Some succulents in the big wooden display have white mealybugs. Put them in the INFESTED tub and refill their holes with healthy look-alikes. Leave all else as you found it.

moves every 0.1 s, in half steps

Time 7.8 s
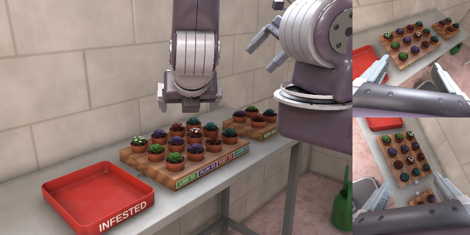C519 R561538477434575506460459582094e620435445 L507552410498559580600500502094e520449364

R501500501 L501498501
R506508508497506500500 L503504514497500500500
R512522522494514500496 L505514538494502500496
R518536539489522500500 L507526565493502502500
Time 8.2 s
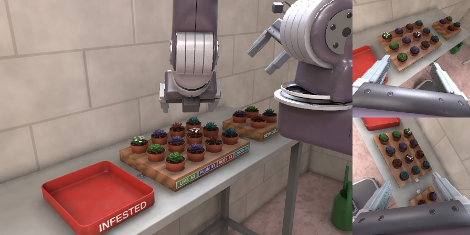C519 R562541480435575508466461586090e619436448 L508554415499561579600500501090e519450368

R521550553484530499497 L508534588490504502497
R524558559484534499500 L509538597489504500500
R527560559484536499497 L511538602489504500497
R530558559484536499500 L512538600489502500500
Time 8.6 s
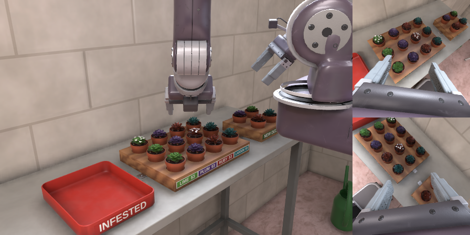C519 R567554492438577514488473596084e614443461 L509563435501568573600501497084e518454386

R528556557484534499497 L512538597489502500497
R528556557484536499500 L512538597489504500500
R528556557484536499497 L512538597487504502497
R528558557484536499500 L511538599487504502500
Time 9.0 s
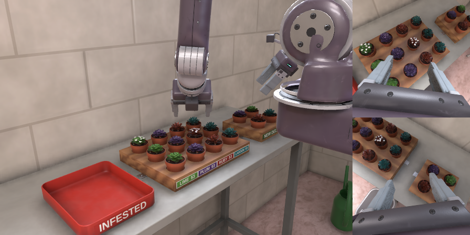C519 R573566505443580520513485598078e612452476 L512572456503575566600500495078e521460404

R530558556484536499500 L511538599489504500500
R528558555483536498500 L509538597489504500500
R527556553484536499496 L511536596489504500496
R524548548487530499500 L509530580490502502500
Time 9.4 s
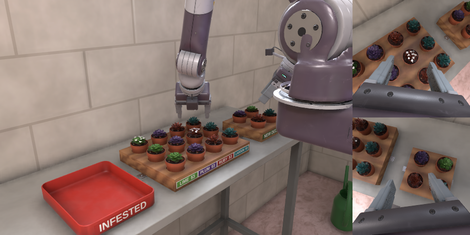C519 R578579516449583523537497593074e612462488 L514580477505581559600500491074e524468420

R521536536490524499500 L507524562493502502500
R512520520493516499500 L505512535
L502504513
hold
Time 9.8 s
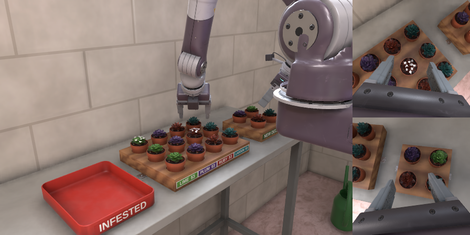C519 R580583521452584524546501589074e612467493 L514583484505582557600500491074e525472426

R500496497 L498498496500500500500
hold
hold
hold
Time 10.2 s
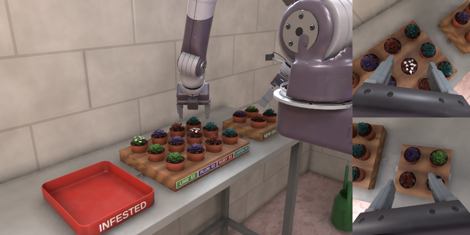C519 R580583521452584524546501589074e612467492 L514583484505582556600500491074e525472426

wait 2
R500496494 L500496494
R500496494
L501498496
hold
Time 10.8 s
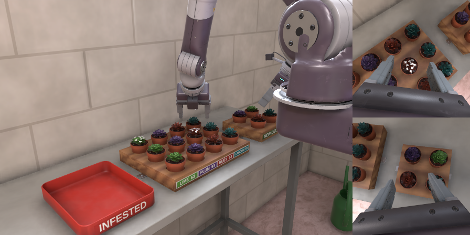C519 R580583520452584524546500589074e612466492 L514583483505582557600500491074e525471426

hold
R489520495 L500524500
R476544491 L499552501
R471564489 L497570503
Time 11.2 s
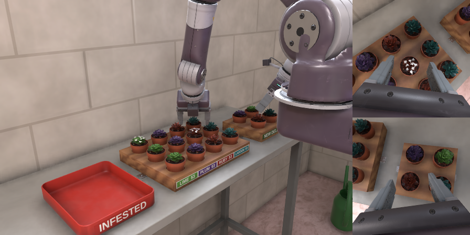C519 R577590519452584524546501589074e609471494 L514590484505582556600500491074e524476428

R477572489 L497576503
R487564493 L499566501
R497548494 L500548497
R501526496 L501524496
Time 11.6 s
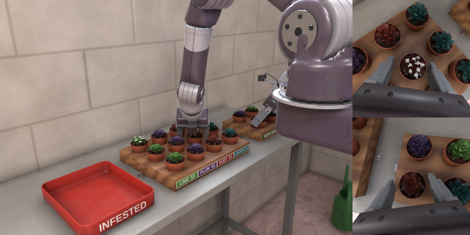C519 R574603518452584524546501589074e605484497 L514603484506582556600500490074e522489431

L501508496
hold
R501496499503500500480 L500498497500500500480
hold
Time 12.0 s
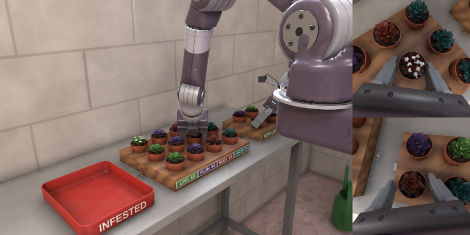C519 R574603518452584525546500589061e605485498 L514604484506582556600500490057e522490431

R501498499500500500500
hold
hold
hold
R500482497 L500472497
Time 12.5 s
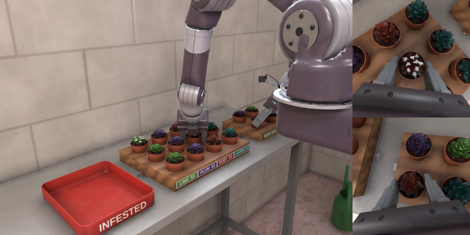C519 R575603518452584525546500589057e605485498 L514604484506582556600500490057e522490431

R500464497 L500442497
R500442497 L500414494500498500500
R498426496 L495400487500496500500
R493420493500498500500 L472410468500490500500
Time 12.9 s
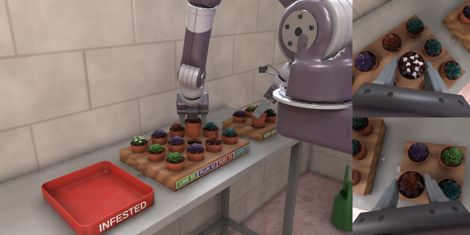C519 R574592518452584525546500589057e607474494 L513588483504582556600500492057e525476427

R483422489500494500500 L448432447500482500500
R463438475500486500500 L429464432501474499500
R443456467500478500500 L419486423501470499500
R433476461500472500500e483486486 L415498419500468500500e461490457
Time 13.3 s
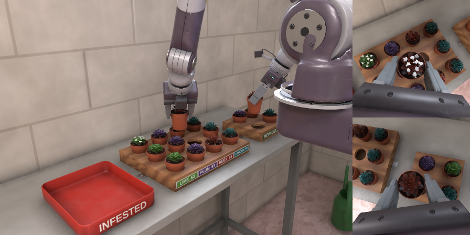C519 R567579514450584520537500593057e604463486 L500579471495582557600500509057e520467416

R430492458499472501500 L416498417499468501500
R430498458499472501500 L416498417499468501500
R430498455500472500500 L419498417499468501500
R430498455501470501500 L419498417500468500500
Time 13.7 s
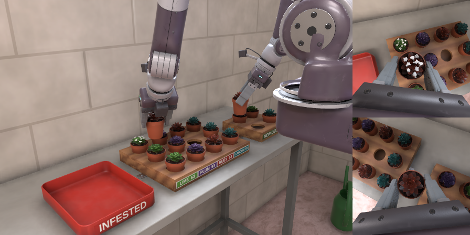C519 R552578506447584509517500598057e596463483 L482579454482582554595500532057e512466407

R431498456500470503500 L417498416500468500500
R435498460499472501500 L417500416499468501500
R441498463500476500500 L419498417499468501500
R454498473500482500500 L419498417500468500500
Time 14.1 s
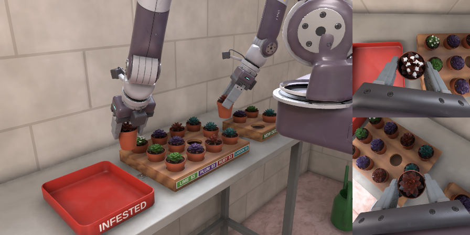C519 R538578497446584499497500600057e587464480 L465579436471582549585500552057e506466396

R470498479499486501500 L422496420500470500500
R486498489e483502506 L438498435499476501500e487504476
L456496453499482501500
R503498500 L478496474499490501500
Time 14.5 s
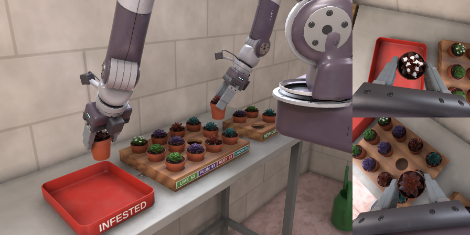C519 R534578495446584495491500600057e583464480 L451579423463582543575500566057e501468389

hold
hold
hold
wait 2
R504498501 L503498500
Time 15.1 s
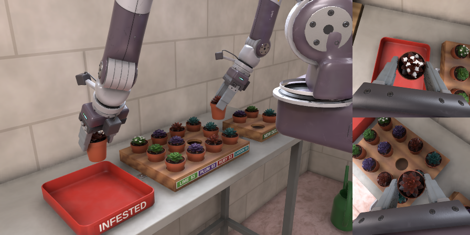C519 R534578495446584495491501600057e583464480 L450579422462582542574500568057e501468389

R504500501 L503498503
hold
hold
L504498498
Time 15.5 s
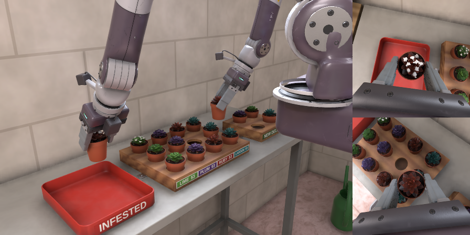C519 R534578495446584495491501600057e583464481 L450579422462582542574500568057e501468389

hold
R496498493 L490500502
R480498486 L466504506
R461498477 L455526507
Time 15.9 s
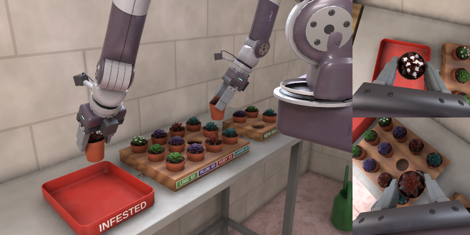C519 R532578494446584495491500600057e582465480 L447579423462582542574500568057e499469389

R445498467 L458560507
R435502463 L470582505501498501500
R435514460 L489590500e469584509
R445532467 L501580499e473572508
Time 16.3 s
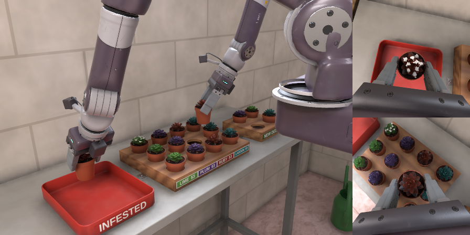C519 R519580486446584495491500600057e574467474 L440596424462583542573499568057e491485391

R464556477e456556497 L504560498e480558506
R481564488e472534506 L504532501e494536503
R494560497 L504512501
R503552500 L506502500500500500517
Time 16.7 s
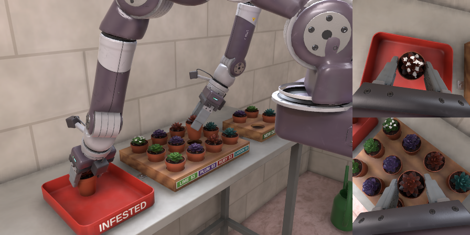C519 R513593483447584495491501600057e567479473 L440605424461582542573500568057e489493392

R504542501 L504498498
R504536501
R503530500 L503498500
R504522498
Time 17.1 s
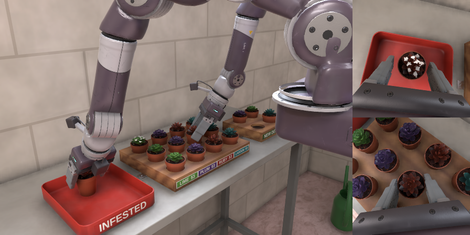C519 R513601483446584495491500600057e565487475 L440605424461582542573500568074e489493392

hold
hold
hold
hold
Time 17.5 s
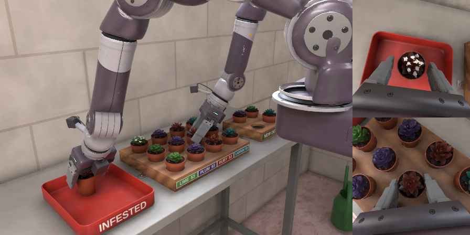C519 R513603483446584495491500600057e564488475 L440605424462582542573500568074e489493392

R503498500500500500518
hold
hold
hold
R503494500 L503494500
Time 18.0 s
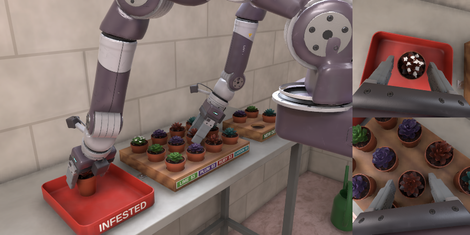C519 R513602483446584495491500600075e564488475 L440605424462582542573500568074e489493392

R503474500 L503482500
R504448501 L503466500
R513424507501502501500 L504446501
R524414518501506501500 L507432504500502500500
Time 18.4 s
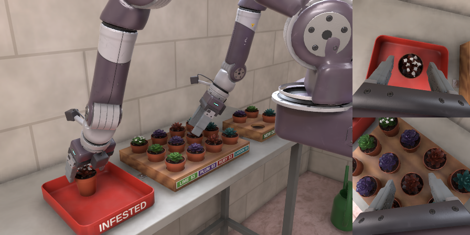C519 R514593484446584496492500600075e567479474 L440599424461582542573500568074e490487391

R548434540499514501500 L517430517500506500500
R569466563499524501500 L528438532500510500500
R580490576500528500500 L538460550500514500500
R582500579500528500500 L545482563500518500500
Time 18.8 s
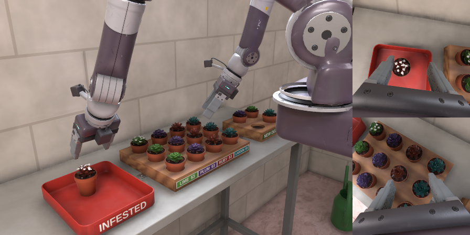C519 R524584493445583502504500600075e577470478 L444587429463582544576500564074e495476394

R585506579500528500500 L550498567500522500500
R585506576501528501500 L550502567501522501500
R585504576501530501500 L551502565501520501500
R587504577500530500500 L551502565501520501500
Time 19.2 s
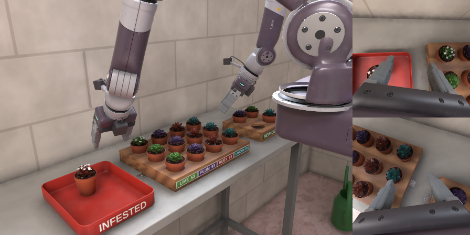C519 R543585512446583515527500596075e588471486 L455587445471582549586501551074e499476402

R587504577500530500500 L551502565500520500500
R587504577503530500500 L551502565501520499500
R585504576503528500500 L547502561503520500500
R585504576500528500500 L542502554501518501500
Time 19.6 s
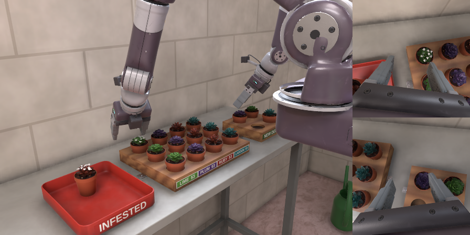C519 R560586528450582526546500589075e599472494 L465588459478582553593500538074e503478410

R585504576500530500500 L535502542500514500500
R579504570503528500500 L525500526501510499500
R565502556503522500500 L513500512
R548500540501516499500
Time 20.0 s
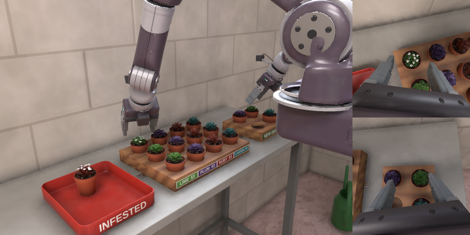C519 R576587543455582535562501579075e609474499 L471588466482582555595500530074e505479413

R529500522501510499500 L500498497500500500500
R510498507
R501498499500502500500
hold
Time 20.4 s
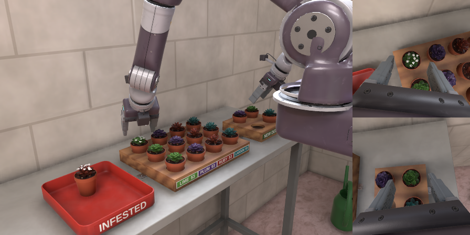C519 R580587546457582537565500576075e611474500 L471588466482582555595500530074e505478414

hold
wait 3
R500498497 L501498496
hold
L500498497
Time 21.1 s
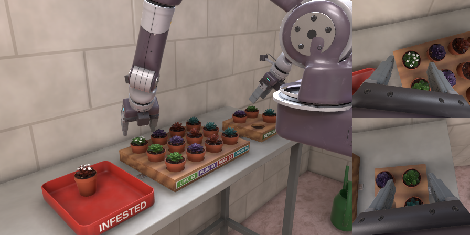C519 R579587546457582537565500576075e611474500 L470588465482582555595500530074e505478413

hold
hold
R489514506 L499516510
R478532512 L498534523
R478550512 L496550527
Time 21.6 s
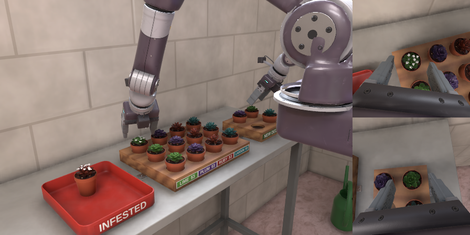C519 R578589547457582537566500576075e609478502 L470590467482582555595500530074e504482415

R483556512 L496556521
R492550506 L499552510
R499538499 L501538501
R503520494 L503520497
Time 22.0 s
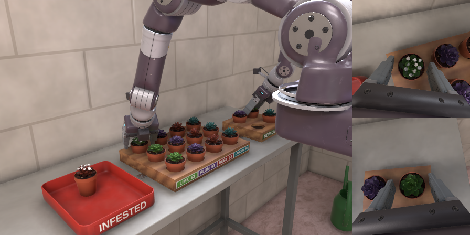C519 R575602549457582537565500576075e607488505 L469603471483582555595500530074e503493419

hold
R501498499 L500498497
R500498500500500500480 L500498497500500500480
hold
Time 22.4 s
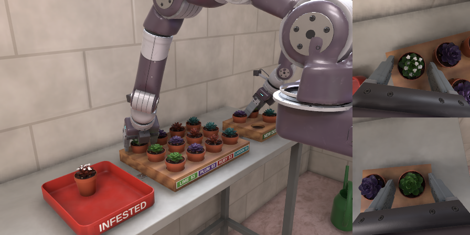C519 R575603549457582537565500576071e607489505 L470604471482582555595500530073e503494419

R500498497
hold
hold
hold
R501474499 L501482499
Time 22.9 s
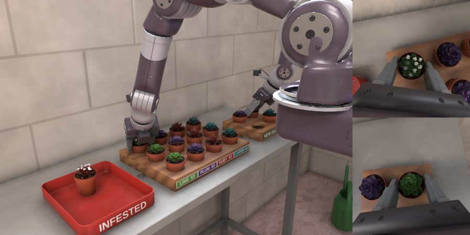C519 R575603549457582537565500576057e607489505 L470604471482582555595500530057e503494419

R500446497 L501462499
R498416496 L501442496
R493402490500498500500 L503430494
R471408475500492500500 L500420489500498500500
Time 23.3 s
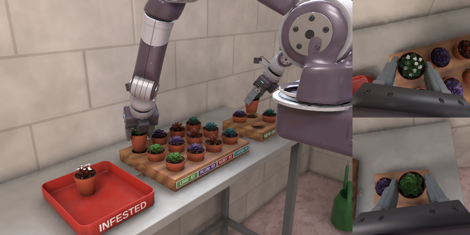C519 R574587548457582537565500576057e608475500 L470593471482582555595500530057e505484417

R447430457500484500500 L497422480500496500500
R424460444500478500500 L492438459500492500500e505444472
R412484436500476500500 L487458438501488499500e499456463
R409496433500476500500 L484478424501484499500e493470461
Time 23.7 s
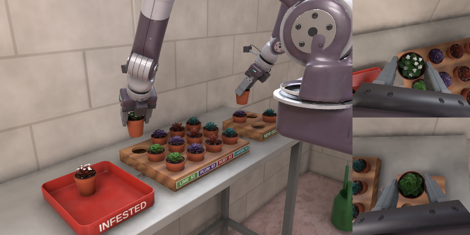C519 R560578538453582531554500584057e600467493 L468580463479581554593500536057e507471411

R409498430501474501500 L485492417500484500500
R409496430500474503500 L485498417500484500500
R409496430499474501500 L485500414500482500500
R411498431500474500500 L484498415499482501500
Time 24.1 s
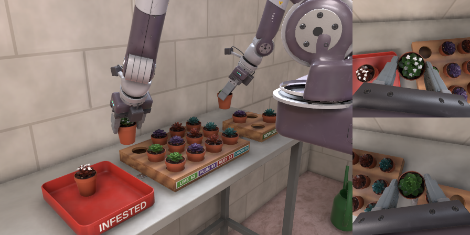C519 R541578523448582522538500593057e590467487 L465579445473581552588500547057e505468401

R412498433500474500500 L484498415497482500500
R411498431499474501500 L484500415499482499500
R411498431500476503500 L485500417500482500500
R412498430500476503500 L487500421500484500500
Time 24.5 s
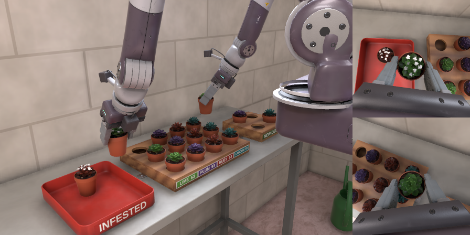C519 R521578509445583512521499598057e579469480 L461579428467582547581500558057e504467391

R414498431499474501500 L488498428500484500500
R415498433500474500500 L490498444500488500500
R414498434500474500500 L493498461499492501500
R414496434500476503500 L497498480
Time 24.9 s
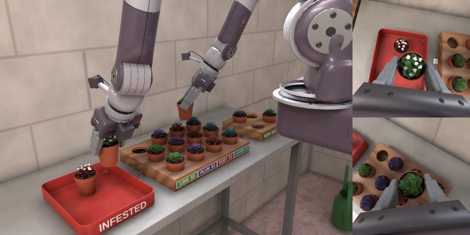C519 R503578495444583502502499600057e568472474 L458579415462581544576500565057e503466384

R421498438500478503500 L501498496500498500500
R438496449499480501500
R455498463500486500500
R477496481
